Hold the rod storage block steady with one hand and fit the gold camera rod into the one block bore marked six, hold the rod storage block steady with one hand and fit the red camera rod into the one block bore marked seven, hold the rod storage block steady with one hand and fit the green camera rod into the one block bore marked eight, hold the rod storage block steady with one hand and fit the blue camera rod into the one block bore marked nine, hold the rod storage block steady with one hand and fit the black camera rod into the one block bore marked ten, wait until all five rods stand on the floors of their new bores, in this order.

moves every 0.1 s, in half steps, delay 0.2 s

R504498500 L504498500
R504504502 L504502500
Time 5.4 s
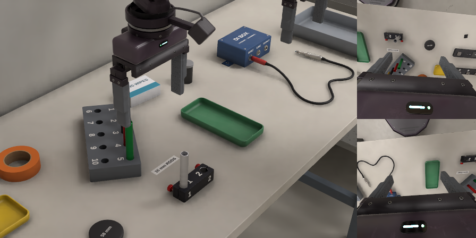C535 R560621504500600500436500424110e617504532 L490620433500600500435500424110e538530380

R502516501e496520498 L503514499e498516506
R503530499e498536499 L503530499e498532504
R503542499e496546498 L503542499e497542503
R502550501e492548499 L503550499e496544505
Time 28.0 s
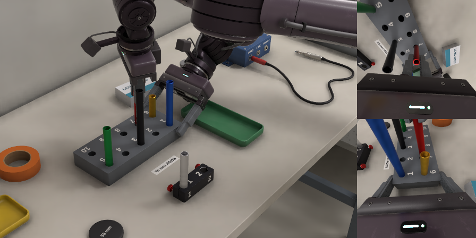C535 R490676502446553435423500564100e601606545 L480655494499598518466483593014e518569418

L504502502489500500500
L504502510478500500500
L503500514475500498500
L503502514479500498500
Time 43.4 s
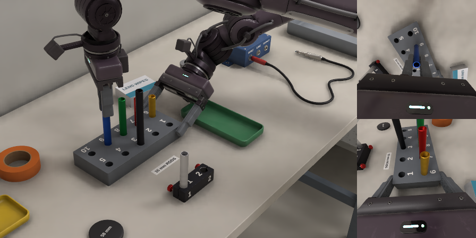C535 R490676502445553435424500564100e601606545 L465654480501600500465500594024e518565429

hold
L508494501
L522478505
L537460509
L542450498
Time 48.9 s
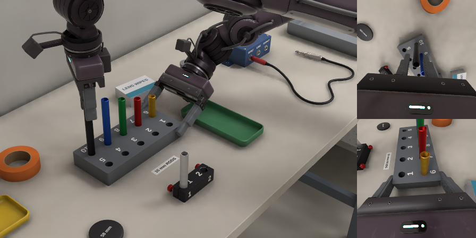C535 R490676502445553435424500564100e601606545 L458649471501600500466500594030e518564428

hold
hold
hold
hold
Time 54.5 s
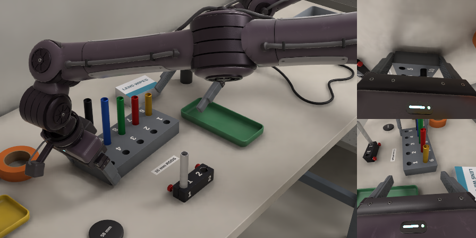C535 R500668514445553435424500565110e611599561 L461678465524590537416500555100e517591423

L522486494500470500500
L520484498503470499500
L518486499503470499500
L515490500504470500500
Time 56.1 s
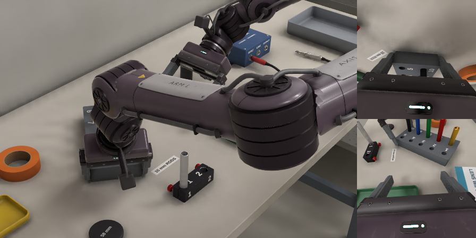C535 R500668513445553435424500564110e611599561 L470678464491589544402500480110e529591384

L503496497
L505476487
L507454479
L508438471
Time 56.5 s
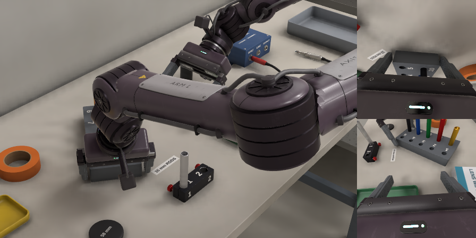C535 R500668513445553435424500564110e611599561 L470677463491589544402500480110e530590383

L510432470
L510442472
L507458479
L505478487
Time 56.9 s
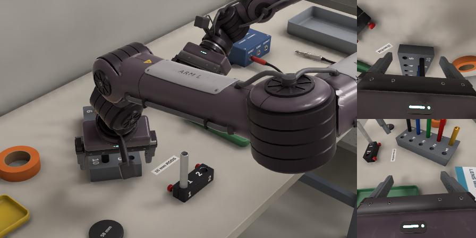C535 R500668513445553435424500564110e611599561 L472664457490589544402499480110e534586377

hold
hold
L504498502
hold
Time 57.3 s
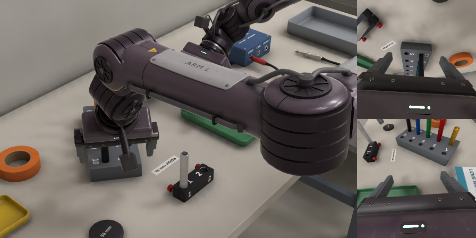C535 R500668513445553435424500564110e611600561 L472660455491589544402500480110e535585375

hold
L502498501
L500498500
hold
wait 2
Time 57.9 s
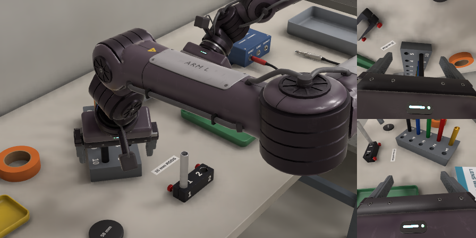C535 R500668513445553435424500564110e611599561 L472660455491589544402500480110e535585376

hold
hold
L502498501
hold
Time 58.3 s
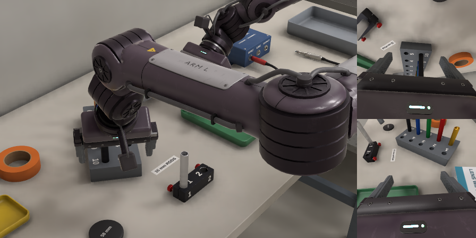C535 R500668513445553435424500564110e611599561 L472660455491589544402500480110e535585376

hold
hold
hold
hold
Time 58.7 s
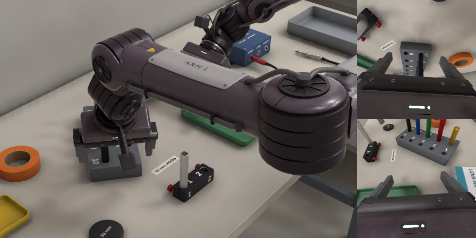C535 R500668513445553435424500564110e611599561 L472660455491589544402500480110e534585376

hold
hold
hold
hold
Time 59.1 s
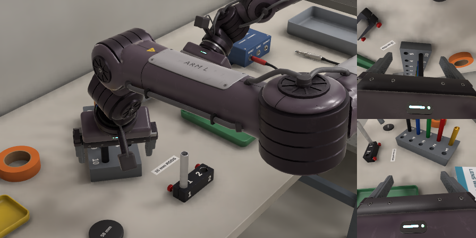C535 R500668513445553435424500564110e611599561 L472660455491589544402500480110e534585376

hold
hold
hold
hold
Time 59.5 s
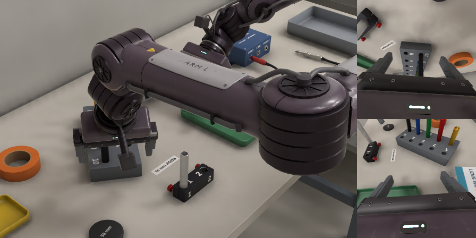C535 R500668513445553435424500564110e611599561 L472660455491589544402500480110e534585376

done
